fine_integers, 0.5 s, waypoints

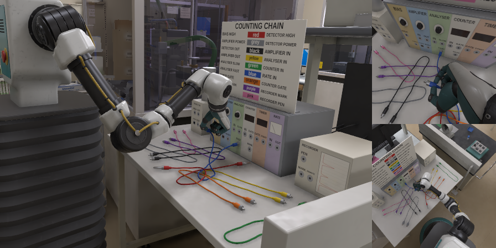R 487 -249 927, -23 55 -80, 93 -11 -35, 0, tips 18 38 106, 18 62 107, 6 45 63, -10 43 55, -22 42 50. Base. Camera -262 -1063 1266, 60 75 -27, 79 -62 3
48678,-24874,92679,-19635,-15759,-2243,8,1814,3843,10559,1795,6171,10720,645,4533,6286,-1000,4327,5523,-2208,4158,5039,0,0,0

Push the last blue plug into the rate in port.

51694,-30172,92535,-23481,-9224,-3008,0,1831,4247,10351,1849,5773,10530,647,4531,6295,-1028,4279,5557,-2176,4156,5036,0,12,4
